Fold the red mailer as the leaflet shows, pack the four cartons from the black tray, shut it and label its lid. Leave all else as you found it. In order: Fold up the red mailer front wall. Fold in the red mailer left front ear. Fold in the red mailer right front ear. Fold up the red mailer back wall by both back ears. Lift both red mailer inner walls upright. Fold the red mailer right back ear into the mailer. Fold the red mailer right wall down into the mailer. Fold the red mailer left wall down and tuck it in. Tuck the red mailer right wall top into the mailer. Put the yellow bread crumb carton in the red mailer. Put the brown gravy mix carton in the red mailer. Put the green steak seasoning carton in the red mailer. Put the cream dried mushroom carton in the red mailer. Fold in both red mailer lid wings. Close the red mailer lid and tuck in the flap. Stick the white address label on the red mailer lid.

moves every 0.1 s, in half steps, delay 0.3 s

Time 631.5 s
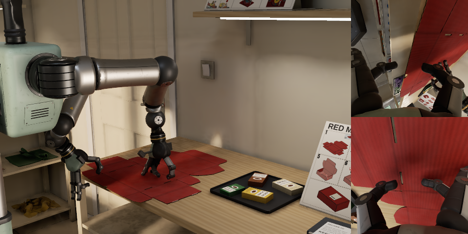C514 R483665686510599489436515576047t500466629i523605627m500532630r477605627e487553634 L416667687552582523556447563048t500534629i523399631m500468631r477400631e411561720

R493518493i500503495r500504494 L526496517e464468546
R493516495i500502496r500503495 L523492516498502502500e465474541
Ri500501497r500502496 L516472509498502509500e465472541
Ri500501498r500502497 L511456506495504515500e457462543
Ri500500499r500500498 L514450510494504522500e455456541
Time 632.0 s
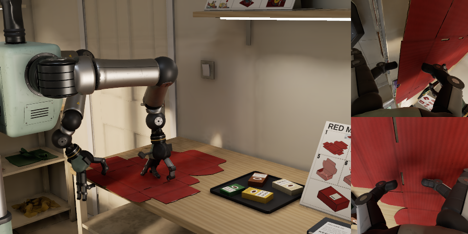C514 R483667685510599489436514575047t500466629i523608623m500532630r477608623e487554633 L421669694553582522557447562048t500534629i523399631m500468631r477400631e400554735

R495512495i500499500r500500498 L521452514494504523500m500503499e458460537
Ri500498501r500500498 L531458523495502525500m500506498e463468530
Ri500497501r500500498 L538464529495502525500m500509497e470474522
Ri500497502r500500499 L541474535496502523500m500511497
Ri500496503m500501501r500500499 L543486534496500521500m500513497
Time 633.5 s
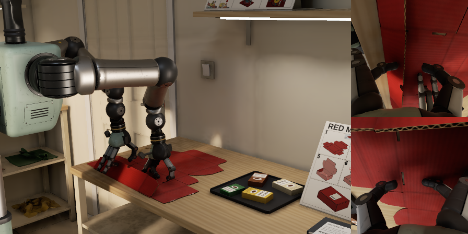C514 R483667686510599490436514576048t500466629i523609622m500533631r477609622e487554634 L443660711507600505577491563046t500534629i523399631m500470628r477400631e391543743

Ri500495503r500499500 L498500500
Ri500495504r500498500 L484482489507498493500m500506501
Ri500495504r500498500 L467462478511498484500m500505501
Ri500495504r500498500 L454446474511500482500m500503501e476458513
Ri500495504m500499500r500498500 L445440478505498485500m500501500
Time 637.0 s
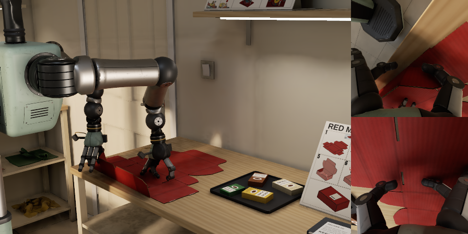C514 R483667686509599490436514576047t500466629i523608623m500532631r477608623e487554634 L415661715497600493537507593047t500534629i523399631m500469630r477400631e368547756

Ri500496503r500500499 L530494455500524500500e554496471
Ri500496503r500500499 L523500451e550498472
Ri500496503r500500499 L514504448502504500500e541508478
Ri500496503r500500498 L501508455e529516482
Ri500496503r500500499 L495508464e520512488
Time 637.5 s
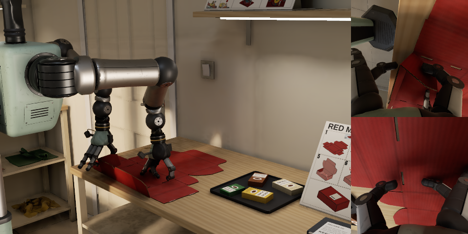C514 R483667686509599490436514576047t500466629i523608623m500532631r477608623e487554634 L423659706496600494563507578047t500534629i523399631m500469630r477400631e381545750

Ri500496503r500500499 L496504480
Ri500496503r500500499
Ri500496503r500500499
Ri500496503r500500499 L498500500
Ri500496503r500500499
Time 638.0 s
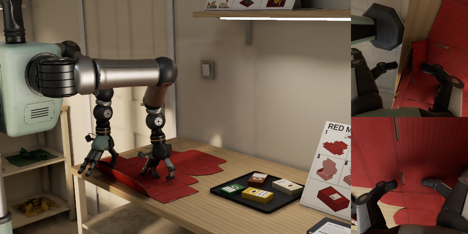C514 R483667686509599490436514576047t500466629i523608623m500532631r477608623e487554634 L424661699496600495563507577047t500534629i523399631m500469630r477400631e386547747

Ri500496503r500500499 Lt500500501
Ri500496503r500500499 L498500500
Ri500496503r500500499
Ri500496503r500500499 Lt500500501
Ri500496503r500500499
Ri500496503r500500499
Ri500496503r500500499
Ri500496503r500500499 L501492504t500500501
Ri500496503r500500499 L504480509
Ri500496503r500500499 L507464513
Ri500496503r500500499 L507452513
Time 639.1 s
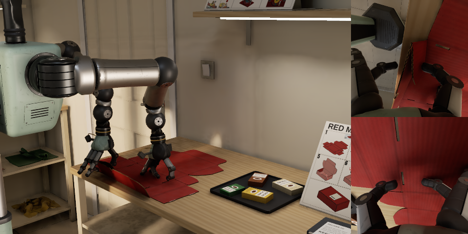C514 R483667686509599490436514576047t500466629i523609623m500532631r477608623e487554634 L423660699496600495563507577048t500534631i523399631m500469630r477400631e385547747

Ri500496503r500500499 L507446515
Ri500496503r500500499 L507442515t500499499
R496484489i500496503r500500499 L508454521502486502500t500499498
R495440485i500496503r500500499 L514474532508464500500
R495408476493500493500i500499500r500500499e505436493 L521486537512448500500e500490500
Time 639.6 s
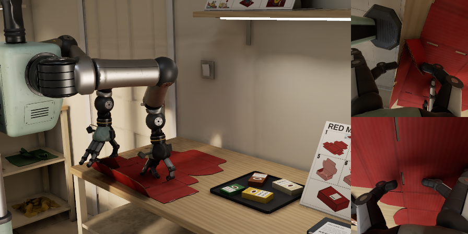C514 R483667686509599490436514576047t500466629i523608623m500532631r477608623e487554634 L426648703496600495563507577048t500534631i523399631m500469630r477400631e381538749

R490400457495504497500i500502498r500500501e510414476 L519488537512446500500e507492495
R480414437498500500500e518426456 L519488535512446500500
R465434425501492504500i500503497r500499501e525446438 L521488535512444500500
R448464420504480509500e527472432 L523490534512446500500
R431492420507468513500r500498502e527496432 L523490536512446500500
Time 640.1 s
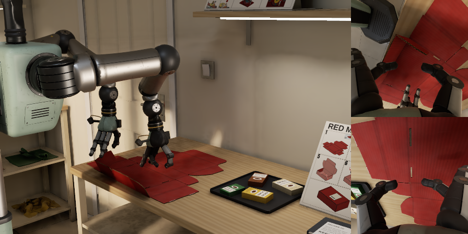C514 R480646677512598486436518575047t500466629i523601630m500532631r477604627e490537627 L431643714496600502524499597047t500533629i523399631m500469630r477399631e381535749

R421510419509460517500e526510432 L525496532512446500500e525488481
R417516418510456518500e525526428 L530504527512446500500e537490472
R417516420509456517500 L536512519514448499500
R420520422511456516500 L539522511512446500500e550526466
R437536437509466515500 L536536505510454498500e546526467
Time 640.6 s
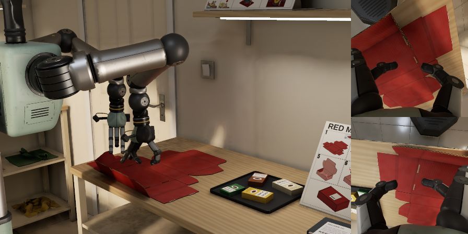C514 R462643655503600496415505552047t500466629i523601631m500532631r477602629e498536607 L438642723493599510472488595047t500533629i523399631m500469630r477399631e386534745

R460560463504480509500 L529548504508466498500
R483574485501492504500 L519560502506480499500
R498576500 L505574503502490500500
R503554506 L498566500
R500522502 L496544499
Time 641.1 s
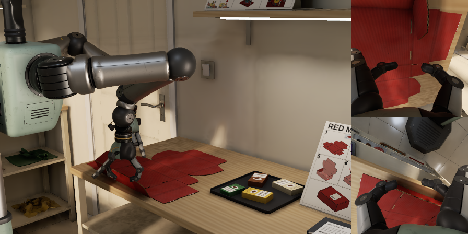C514 R448654642493600502404493529047t500466629i523601631m500532631r477602629e501549598 L446651725488598514440481578047t500533629i523399631m500469630r477399631e398543737

L496528499
L496522499
L497516496r500498498
L497512496i500498498
L498510498r500498498
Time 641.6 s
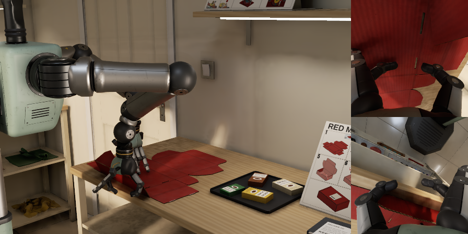C514 R449664642493600502404493529047t500466629i523601631m500532631r477602629e500554598 L447665726488598515438481576047t500533629i523399631m500469630r477399631e399551736

R500500500 Lr500498498
Lr500498498
Li500501500r500496496
R498500500
R496500503 Lr500498497
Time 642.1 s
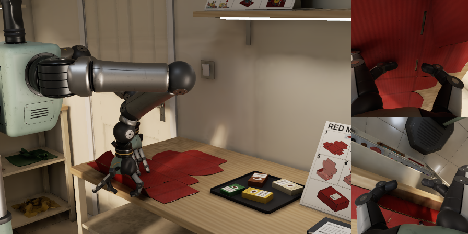C514 R449664643493600502404493529047t500466629i523601631m500532631r477602629e500554598 L447666726490599513438484577047t500533629i523398629m500469630r477398629e398552737

Li500501500r500498498
Li500501500
Lr500499498
Li500501499r500498498
R505500503 Li500501499r500499498
R521506516500498500500 Li500500499r500499498
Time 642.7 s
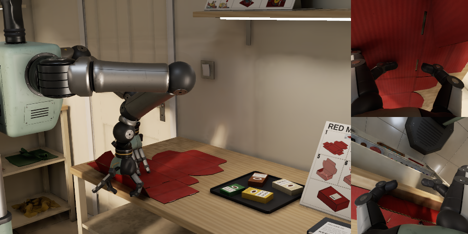C514 R449664643493600502404493529047t500466629i523601631m500532631r477602629e500554599 L447666726490599512438484577047t500533629i523399630m500469630r477397629e398552737

R540510529e499490506 Li500500498r500499498
R545502532500492500500e498486509 Li500500498r500498497
R541492533500482500500 Li500499497r500498497
R535484532500466500500 Li500498496r500497496
R528482529500454500500 Li500497495r500496495
R516482530500446500500 Li500496494r500496494
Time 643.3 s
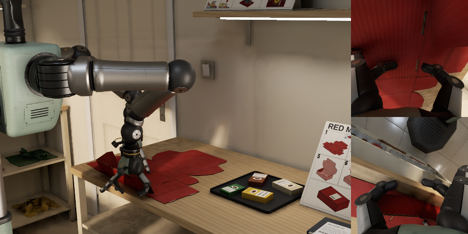C514 R457665649493600501403493524047t500466629i523601631m500532631r477602629e500552600 L447666726490599512438484577047t500533629i523399630m500469630r477397629e398551737

R503482528500446500500 Li500495493r500495494
R492484530500446500500e488480545 Li500494492r500496495
R484486534500450500500e486480552 Li500494491r500496494e515506485
R475490537500464500500 Li500494491r500495494
R465494539502478500500 Li500493490r500495493
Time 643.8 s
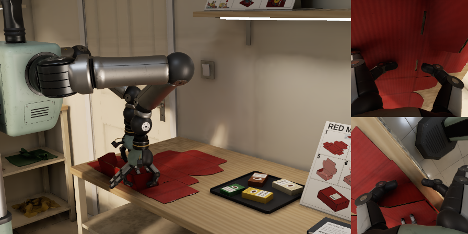C514 R462660658493600498404493474047t500466629i523601631m500532631r477602629e499546608 L447666726489599513438483577047t500533629i523396628m500469630r477395627e398552737

R455504531 Li500493490r500495492
R454506525500496498500 Li500494491r500495492
R458510512 Li500501500r500495493
R466510504500500500500 Li500505506r500496494
R482506499 Li500506506r500497494
